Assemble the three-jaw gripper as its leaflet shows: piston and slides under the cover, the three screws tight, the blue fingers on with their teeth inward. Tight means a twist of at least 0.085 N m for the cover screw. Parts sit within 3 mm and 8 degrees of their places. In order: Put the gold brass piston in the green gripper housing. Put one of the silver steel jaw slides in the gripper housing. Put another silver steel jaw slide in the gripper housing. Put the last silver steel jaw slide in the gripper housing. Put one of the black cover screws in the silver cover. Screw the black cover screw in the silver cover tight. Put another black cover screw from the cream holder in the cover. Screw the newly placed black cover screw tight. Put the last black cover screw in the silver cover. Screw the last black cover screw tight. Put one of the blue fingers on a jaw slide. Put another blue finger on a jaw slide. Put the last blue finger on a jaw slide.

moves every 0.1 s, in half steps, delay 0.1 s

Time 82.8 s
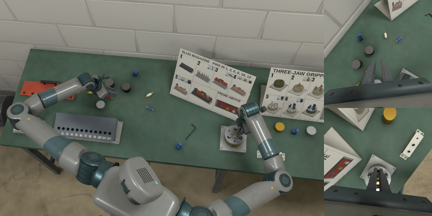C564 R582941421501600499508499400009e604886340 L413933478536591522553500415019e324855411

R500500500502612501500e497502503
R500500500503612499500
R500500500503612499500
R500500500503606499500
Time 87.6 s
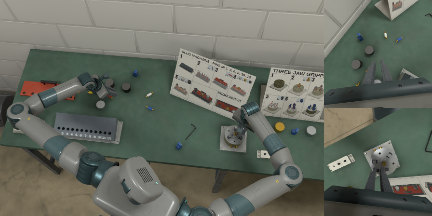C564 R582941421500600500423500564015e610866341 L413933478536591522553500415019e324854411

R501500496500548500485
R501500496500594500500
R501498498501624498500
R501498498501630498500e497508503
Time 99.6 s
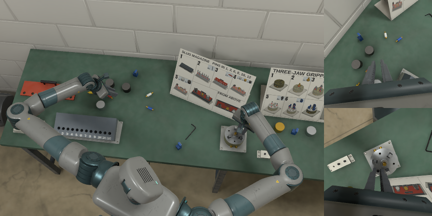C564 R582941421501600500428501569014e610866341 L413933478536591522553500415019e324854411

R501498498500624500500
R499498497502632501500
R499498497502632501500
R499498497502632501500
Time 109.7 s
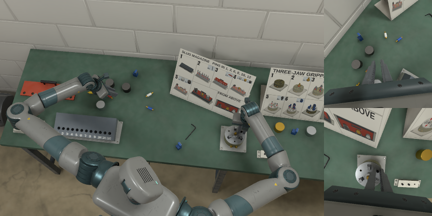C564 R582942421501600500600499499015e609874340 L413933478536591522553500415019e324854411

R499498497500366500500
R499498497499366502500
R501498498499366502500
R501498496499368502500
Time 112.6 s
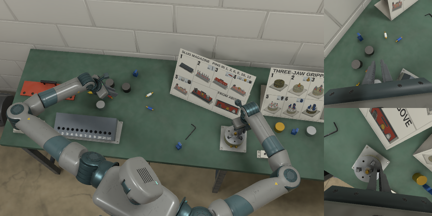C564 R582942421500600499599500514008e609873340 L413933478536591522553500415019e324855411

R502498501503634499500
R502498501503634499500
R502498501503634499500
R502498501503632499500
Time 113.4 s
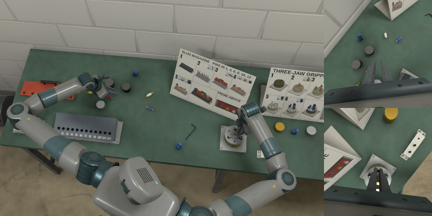C564 R582942421500600499507499400008e606881340 L413933478536591522553500415019e324855411

R503498499503634499500
R503498499503634499500e490518503
R501498498503626499500
R501498498500588500500
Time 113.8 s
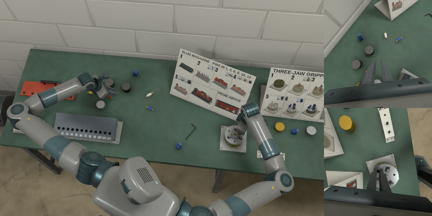C564 R582942421501600500432500427009e605884339 L413933478536591523553500415019e324854411

R501498498500544500500
hold
hold
hold
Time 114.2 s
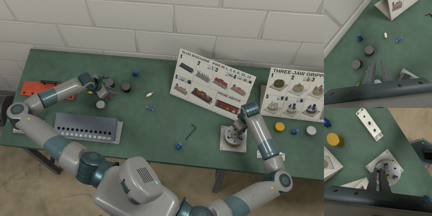C564 R582942421501600499419500441008e604885340 L413933478536591522553500415019e324854411

R501498498500454500514
R501496498500410500507
R501496498500378500500
R501494498500370500500
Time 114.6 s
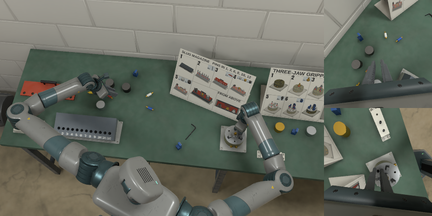C564 R582942421501600500451500413015e605883340 L413933478536591522553500415019e324854411

R501496496499368502500
R501494498499370502500
R501494496499370502500
R501494496500370500500
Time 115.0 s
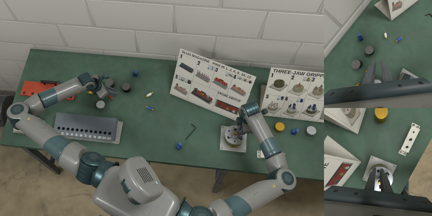C564 R582941421500600499530499404015e607878340 L413933478536591522553500415019e324854411

R501494496500368500500
R501496496500368500500
R501494498499368502500
R501496498499376502500
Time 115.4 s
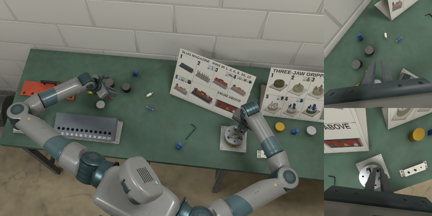C564 R582941421501600500590499456015e608875340 L413933478536591522553500415019e324854411

R501496498499414502500
hold
hold
hold
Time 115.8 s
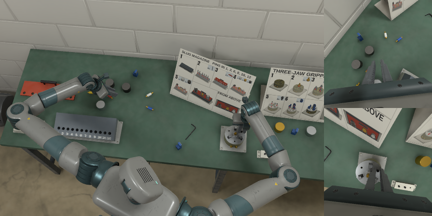C564 R582940421500600499600500493015e609873340 L413933478536591522553500415019e324854411

hold
R499498496500500500485
hold
hold
R501504498
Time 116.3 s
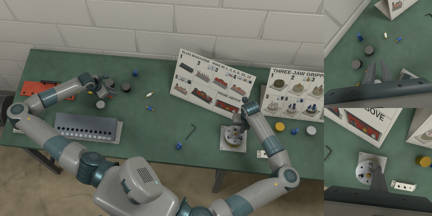C564 R582940421500600499600500493000e609873340 L413933478536591522553500415019e324854411

R501508498
R501514498
R501518498
R501524498
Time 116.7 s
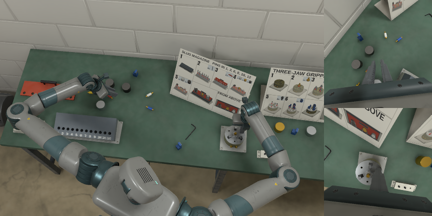C564 R582941421500600500600499493000e609873340 L413933478536591523553500415019e324854411

R501528498500500500500
R501534496
R501540496500506500500
R501544496500516500500
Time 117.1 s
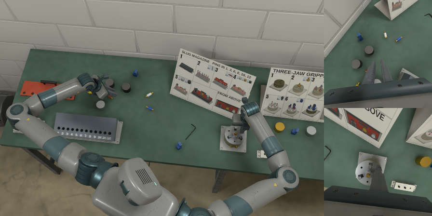C564 R582941421501600500600499493000e608874340 L413933478536591523553500415019e324855411

R501546496499526502500
R501548496499530502500
R501548496497532501500
R501548496498532499500
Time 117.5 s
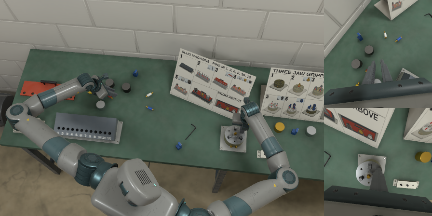C564 R582941421501600501598499478000e608875340 L413933478536591523553500415019e324855411

R501548496498534499500
R501548496499534502500
R501548498499534502500
R501548498499532502500
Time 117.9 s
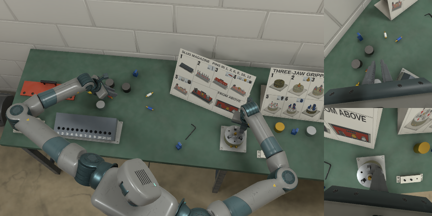C564 R582941421501600500591499460000e608875340 L413933478536591523553500415019e324855411

R501548498500526500500
R501548498500516500500
hold
hold
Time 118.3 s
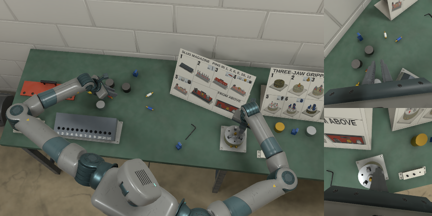C564 R582941421501600500585499448000e608876340 L413933478536591523553500415019e324855411

hold
R501528498
R501508498
R501494498
R501480498
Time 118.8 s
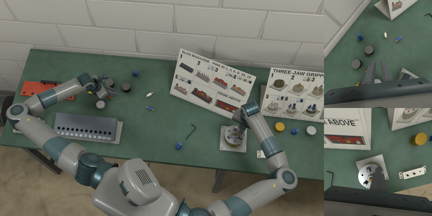C564 R582941421501600499585499447000e608876341 L413933478536591522553500415019e324855411

R501464498
R498452495
R498462493
R499482496
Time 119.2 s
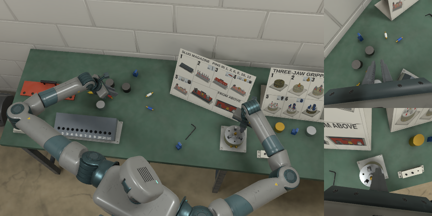C564 R582935421501600500585499447000e609873340 L413933478536591523553500415019e324854410

hold
hold
hold
hold
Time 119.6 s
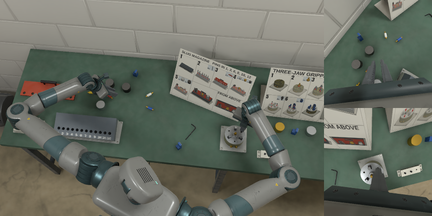C564 R582934421501600500585499447000e609872340 L413933478536591522553500415019e324854411

hold
R515484486500500500524
R533472473
R560478456
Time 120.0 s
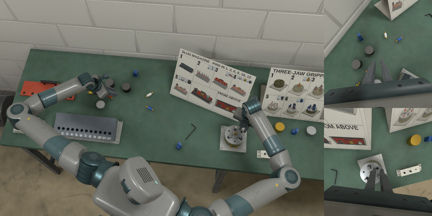C564 R585932420501600500585499447024e610871338 L413933478536591522553500415019e324854411

R581498440
R593516429
R598526427499498502500
R598530427
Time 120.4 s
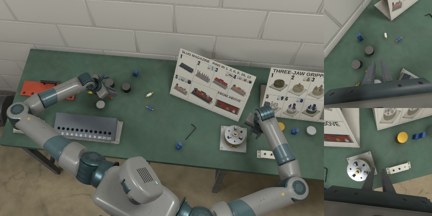C564 R600933409500600500585500447024e616870325 L413933478536591523553500415019e324854411

R598534427
R593542429
R585556435
R558572455
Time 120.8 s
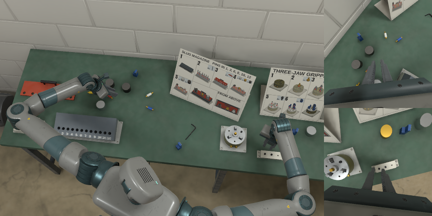C564 R617941396500600499585500448024e619871311 L413933478536591523553500415019e324854411

R532584475502498501500
R510574491
R503554497
R501530498501500498500
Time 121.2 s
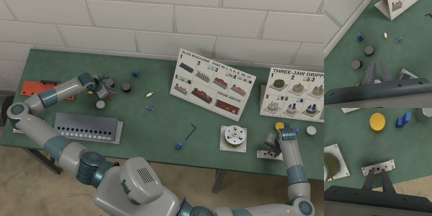C564 R621954394499600500586501449024e618876309 L413933478536591522553500415019e324855411

R499516497
R499508497
hold
hold
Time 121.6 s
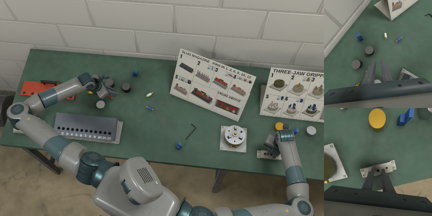C564 R621956393500600500586500448024e618877309 L413933478536591523553500415019e324854411

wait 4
R498498499
hold
hold
R499500497500500500476
hold
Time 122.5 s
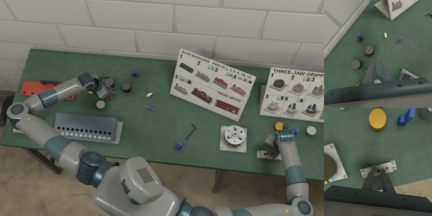C564 R621956394500600500586500449023e618877309 L413933478536591522553500415019e324854411

hold
hold
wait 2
R499472497
R498442499
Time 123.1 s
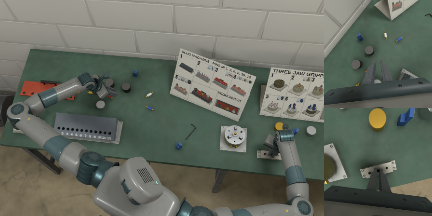C564 R621956393500600500586500449009e618876309 L413933478536591522553500415019e324854411

R496408501500496500500
R485394501500492500500
R456402510500484500500
R422422521499476502500
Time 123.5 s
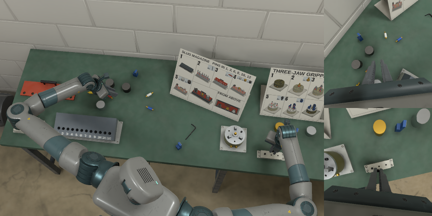C564 R618939394500600501588500453009e620870308 L413933478536591523553500415019e324854411

R396446529499468502500e495484551
R385460531497466501500
R380468532500466500500
R379470531500468500500
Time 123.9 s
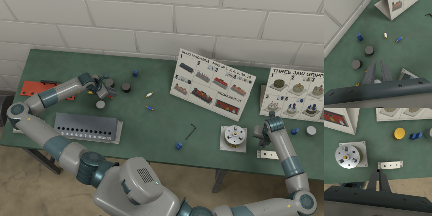C564 R598931400500600500596500471009e619868317 L413933478536591522553500415019e324855411

R380472532500468500500
R383482531499468502500
R401508526499470502500
R425534520499476502500
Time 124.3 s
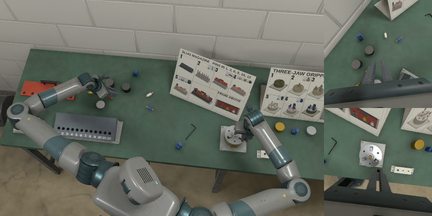C564 R578928406501600500600499490009e614869330 L413933478536591522553500415019e324855411

R456544510501486503500
R482540502
R497528497502498501500
R501518496
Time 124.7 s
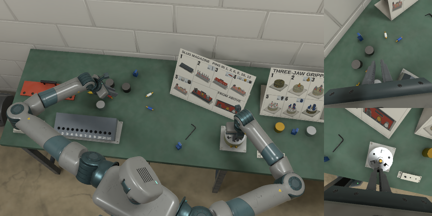C564 R572935408500600500600500497009e612874332 L413933478536591522553500415019e324855411

R501510498
hold
hold
hold
